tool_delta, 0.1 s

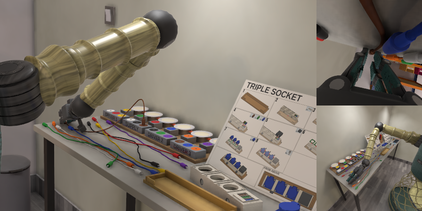R -349 551 2013, -42 41 81, -89 0 -46, 18. Camera 1422, 1 24 97, 100 -4 0

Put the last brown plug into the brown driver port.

R500500500500500500482
